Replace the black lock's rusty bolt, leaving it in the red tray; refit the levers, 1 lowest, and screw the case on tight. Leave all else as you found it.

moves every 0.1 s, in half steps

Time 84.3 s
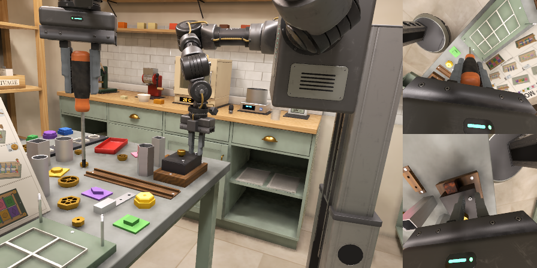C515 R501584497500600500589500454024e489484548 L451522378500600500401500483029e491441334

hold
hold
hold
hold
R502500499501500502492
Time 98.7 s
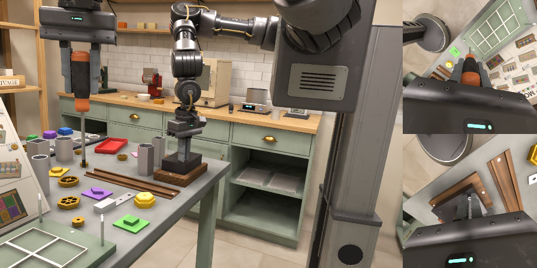C515 R492583475500600500433500426008e485473521 L450522378500600500401500483029e491441334

R501474502
R500450504500502500500
R498434510500508500500
R486432534500526500500
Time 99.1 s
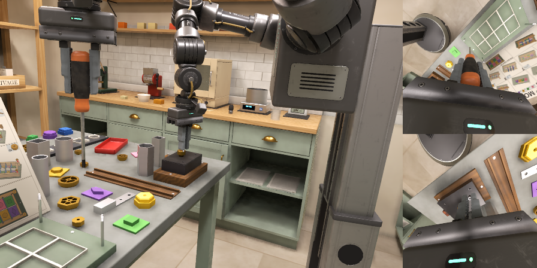C515 R491572476499600500430500429008e486466523 L450522378500600500401500483029e491441334

R474446567499548498500
R459470601499572498500
R450490625500590500500
R445500635500600500500
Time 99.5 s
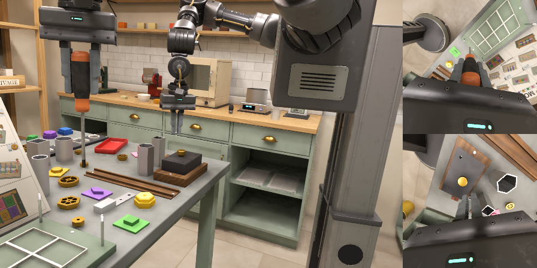C515 R482566498500600500403500476008e490460543 L450522378500600500401500483029e491441333

R447502634500600500500
R456514618500588500500
R461532598502574499500
R475562565502548499500
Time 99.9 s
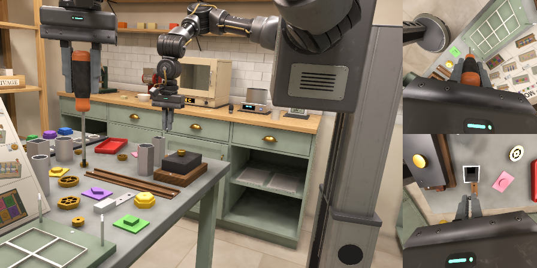C515 R473571521501600500406501535008e497465564 L451522378500600500401500483029e491441333

R485584532501524502500
R494596511501508502500e494586507
R499592503
R502578499
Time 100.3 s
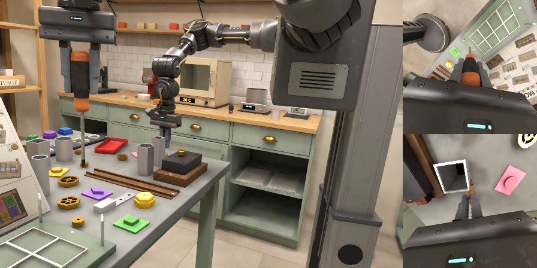C515 R472590524501600500409501541008e496481566 L450522378500600500401500483029e490440333

R502558499
R500536500
R502522499
R499512498
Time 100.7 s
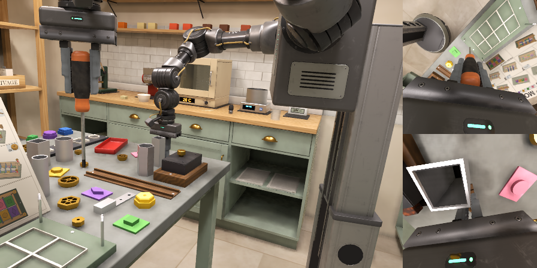C515 R472597524500600500409500541008e496488564 L450522378500600500401500483029e490440333

R499506498
R500502500
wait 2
R500500500500500500538
hold
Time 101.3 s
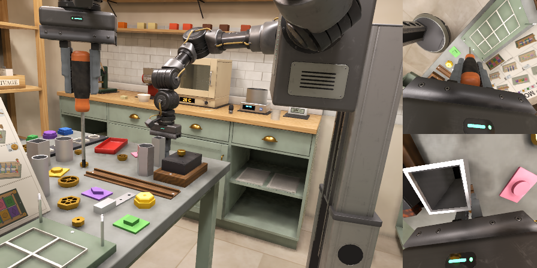C515 R472598524500600500409500541008e496489564 L451522378500600500401500483029e490440333

hold
hold
hold
R502500499
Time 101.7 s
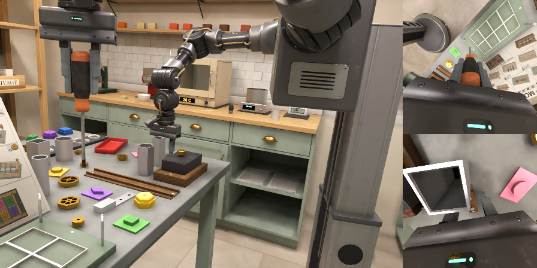C515 R472598524500600500409500541046e496489564 L450522378500600500401500483029e490440333

hold
hold
R500492500
R500480500
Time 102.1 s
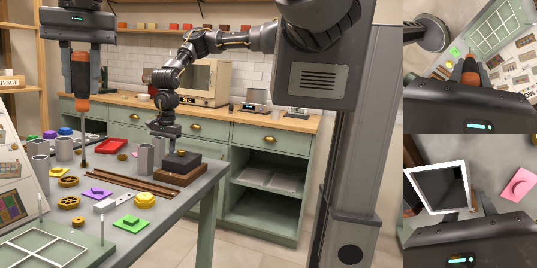C515 R472598523500600500409500541046e496489564 L450522378500600500401500483029e490440333

R500460500
R500436500
R501416502
R501406502
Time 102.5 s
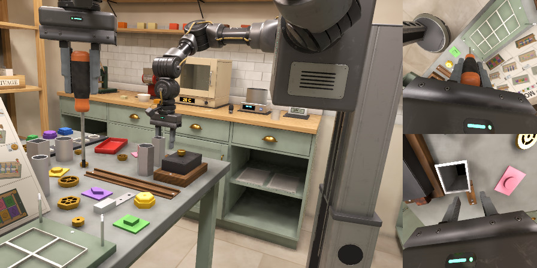C515 R472585523500600500409500541046e497480566 L450522378500600500401500483029e490440333

R505406491
R512416478
R524436453e495450476
R538462424e480468452
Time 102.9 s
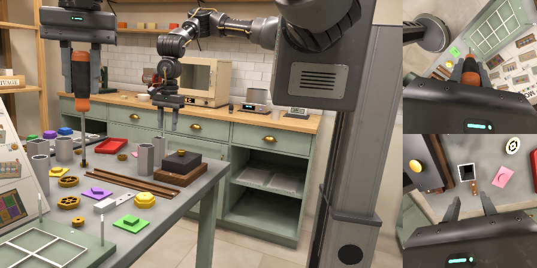C515 R475568519500600500409500541046e498467566 L451522378500600500401500483029e491441333

R550482401
R557494386
R555512393
R546530416
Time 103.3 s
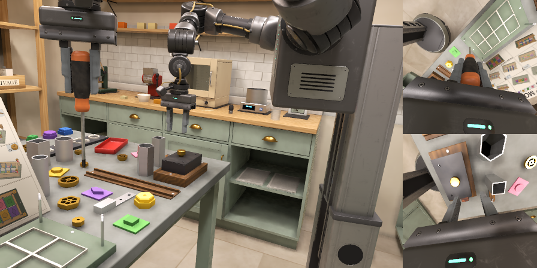C515 R485567497500600500409500541046e491467550 L450522378500600500401500483029e491441334

R529550445
R515566472
R505570491
R502558499
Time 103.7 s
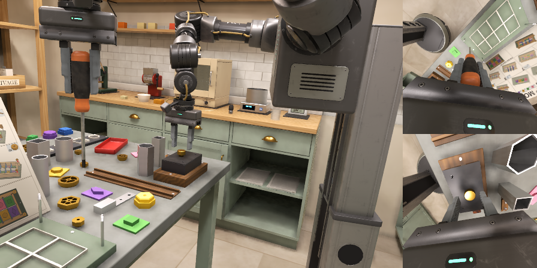C515 R489579489500600500409500541046e487478541 L450522378500600500401500483029e491441334

R501540502e498528494
R500524500
R500512500
hold
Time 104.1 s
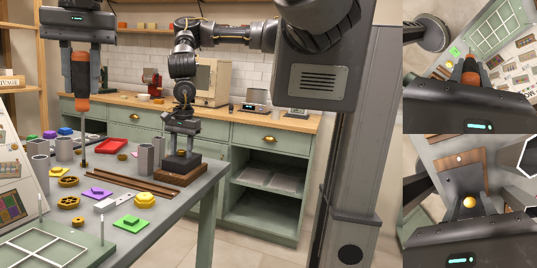C515 R489584490500600500409500541046e487482541 L451522378500600500401500483029e491441334

hold
hold
R502500499500500500460
R502496499500502500460
R500496500500502500460
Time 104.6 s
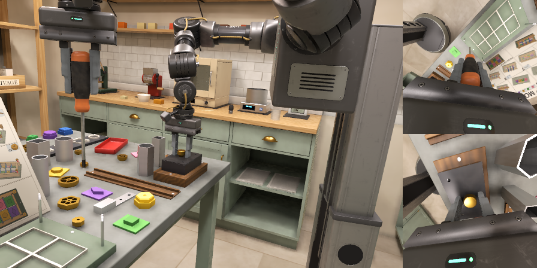C515 R489584489500600500409500541031e487482541 L450522378500600500401500483029e491441334

R501496502500500500462
R501498502
R501496502
R500484500
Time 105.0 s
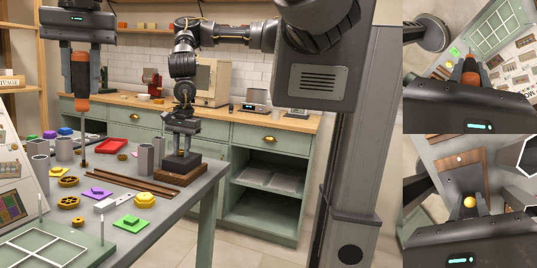C515 R489584490500600500409500541027e487482541 L450522378500600500401500483029e491441334

R500468500
R500448500
R502428499
R503410501
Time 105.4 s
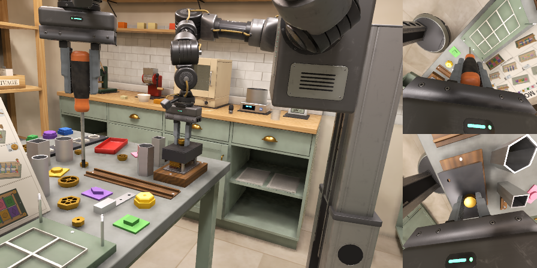C515 R490572490500600500409500541027e487474542 L450522378500600500401500483029e491441334

R502402504500504500500
R505412511500514500500
R509432522500526500500e520440528
R514458540500542500500e522464537
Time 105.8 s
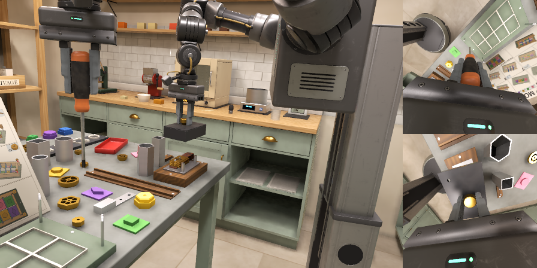C515 R491556493500600500415500553027e491460546 L450522378500600500401500483029e491441334

R519480551500556500500e521484552
R521494556499562498500e522498554
R521498556500564500500e523500555
R521498556500566500500e525500557
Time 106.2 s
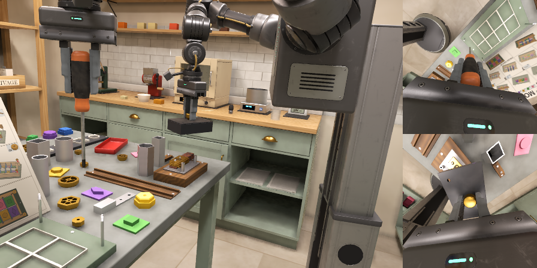C515 R495555504500600500447500585027e495458557 L450522378500600500401500483029e491441334

R521498556500566500500e528502558
R521496556500564500500e531498554
R523498555500564500500e532498552
R521498556500566500500e535498553
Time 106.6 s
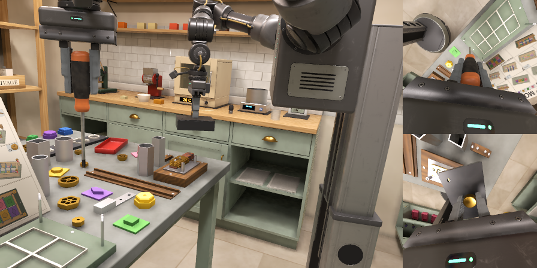C515 R499555516499600500491500600027e502459569 L450522378500600500401500483029e491441333

R521498556499564498500e539500553
R520502554499560498500e539504547
R518510549500556500500
R515534537502542499500
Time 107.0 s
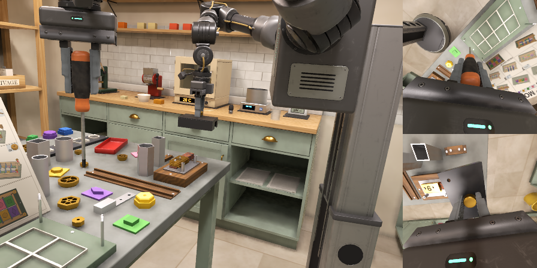C515 R503557527500600500533500594027e509460580 L451522378500600500401500483029e491441334

R512558523502526499500
R504580509500512500500
R501592502
R500596500e487582495
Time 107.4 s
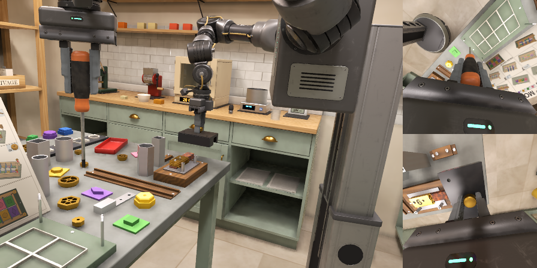C515 R504575529500600500541500591027e508474582 L450522378500600500401500483029e491441333

R502592499500500500500e491574493
R502574499e495558493
R502558499
R499534498
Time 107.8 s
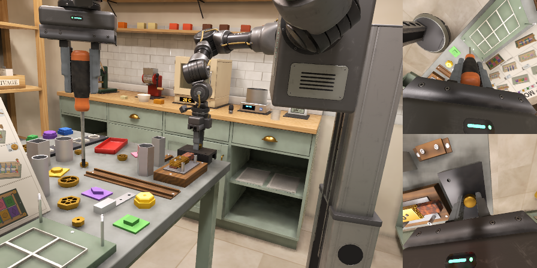C515 R504590529500600500541500591027e507487581 L450522378500600500401500483029e491441334

R502518499
R500504500
hold
hold
hold
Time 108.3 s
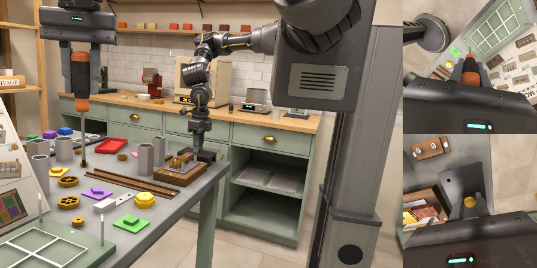C515 R504592529500600500541500591027e507490581 L450522378500600500401500483029e491441334

R501500497500500500523
hold
hold
hold
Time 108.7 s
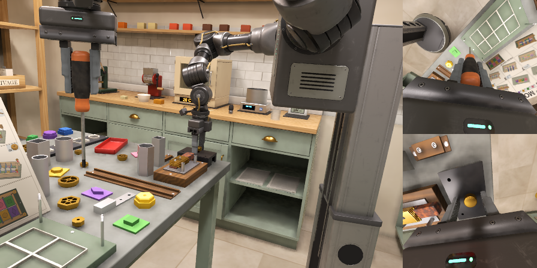C515 R504592529500600500541500591050e507490580 L451522378500600500401500483029e491441334

R501498502
R501488502
R500474500
R498452494500494500500
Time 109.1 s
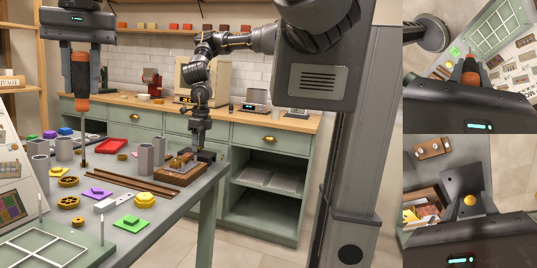C515 R504589529500600500541500591050e507488581 L450522378500600500401500483029e491441334

R497440488500486500500
R489446468500466500500
R481466449500444500500
R473486433500426500500e451484429
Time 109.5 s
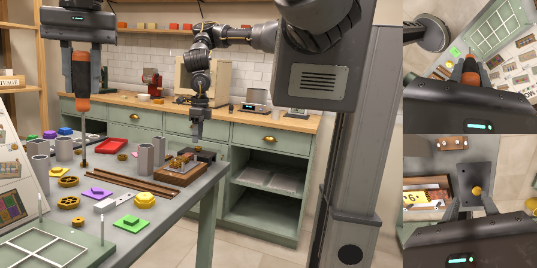C515 R502579523500600500519500598050e503480576 L451522378500600500401500483029e491441334

R469498426500416500500e449494419
R470502422500412500500e452498416
R472502421500412500500
R472504421500412500500
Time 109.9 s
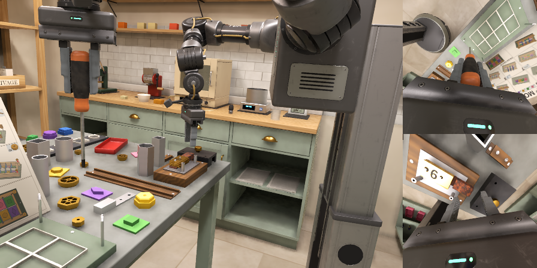C515 R495579507500600500458500591050e493479559 L450522378500600500401500483029e491441334

R472504423498414501500
R472508427498418501500
R474516437500426500500
R482528457500450500500e486512450
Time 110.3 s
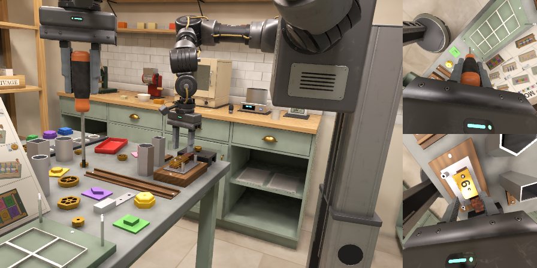C515 R490581492500600500415500553050e488481544 L450522378500600500401500483029e491441334

R490534476498472501500
R498530490498488501500
R500520500
hold
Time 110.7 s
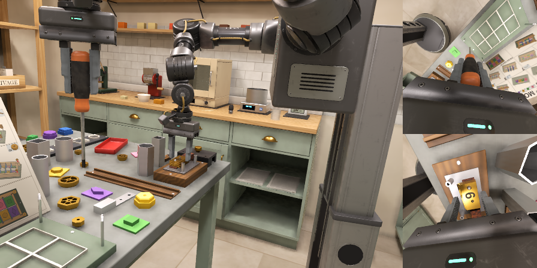C515 R488587488500600500409500541050e487484539 L450522378500600500401500483029e491441334

R500502500
hold
hold
hold
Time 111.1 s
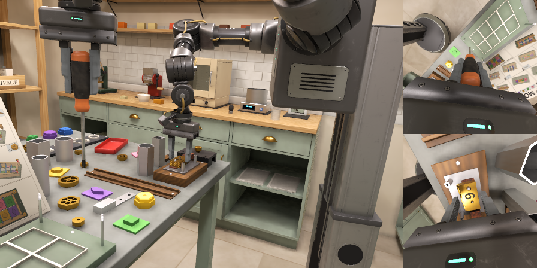C515 R488587488500600500409500541050e487485539 L450522378500600500401500483029e491441334

R501500502500500500460
R501500502500500500460
R501500502500500500460
R500500500500500500461
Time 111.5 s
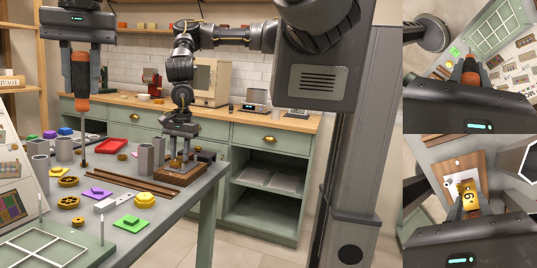C515 R488587489500600500409500541036e487484540 L450522378500600500401500483029e491441334

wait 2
R502496499
R502488499
R502476495
R499464487
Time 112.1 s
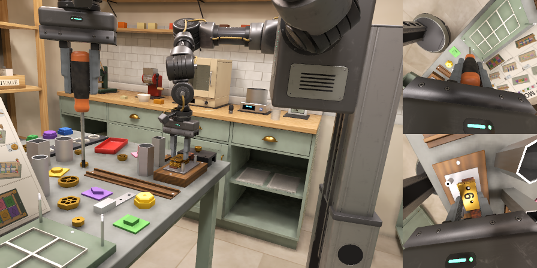C515 R488585488500600500409500541036e487483540 L450522378500600500401500483029e491441334

R493464462
R487478425
R483500390
R482524373
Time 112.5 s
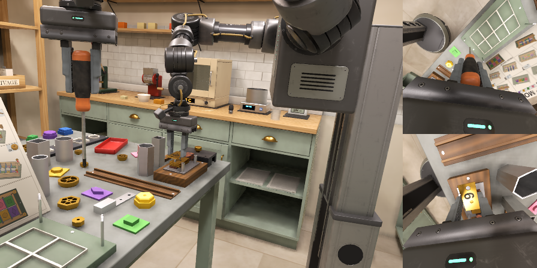C515 R486581474500600500409500541036e485481527 L451522378500600499401500483029e491441334

R486544376
R491560395
R496564428e513566427
R501558465e512564467
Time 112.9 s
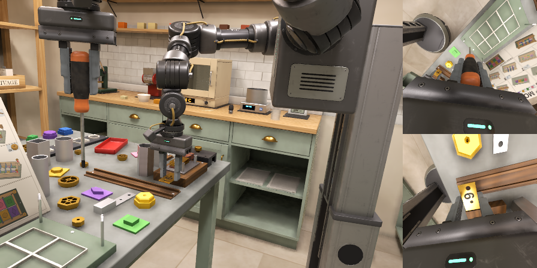C515 R484592452501600500409501541036e486492505 L450522377500600500401500483029e491441334

R500546489e509548490
R500528500e505532502
R498512501e503518501
Re501508502
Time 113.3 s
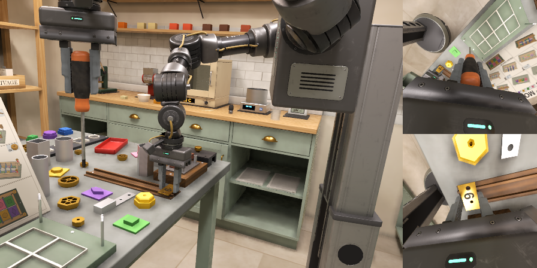C515 R484598451500600500409500541036e488499504 L450522378500600500401500483029e491441334

hold
hold
hold
R501502502500500500515
hold
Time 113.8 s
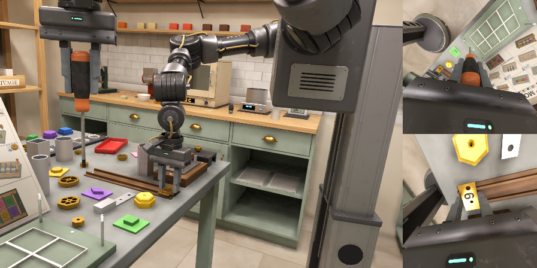C515 R484598451500600500409500541036e488500504 L450522378500600500401500483029e491441334

hold
hold
hold
hold
R501496502
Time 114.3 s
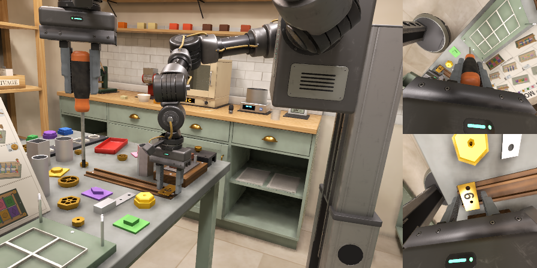C515 R484599451500600500409500541051e488500504 L450522378500600500401500483029e491441334

R501488502
R500474511
R498454527
R500438552
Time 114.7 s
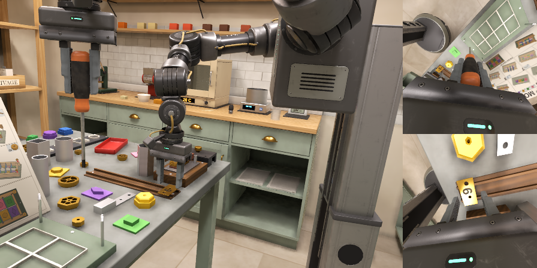C515 R484593453500600500409500541051e486496507 L450522378500600500401500483029e491441334

R503430576
R510442598
R516462612
R519486613
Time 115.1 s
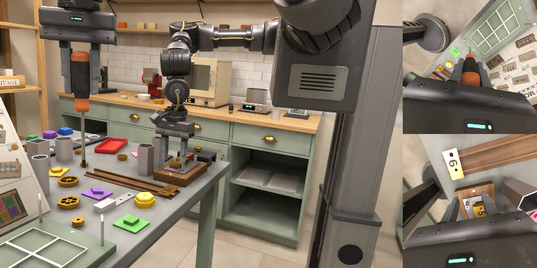C515 R485582472500600500409500541051e485487527 L450522378500600500401500483029e491441333

R520506600
R515520572
R509532542
R505532517
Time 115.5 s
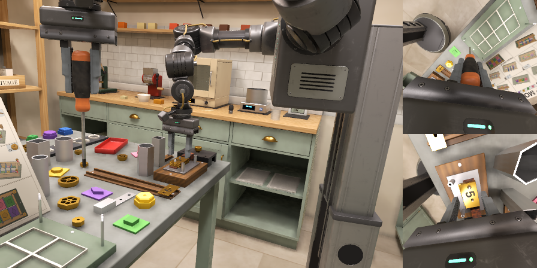C515 R488585488500600500409500541051e488489542 L451522378500600500401500483029e491441334

R502522504
R500510500
hold
hold
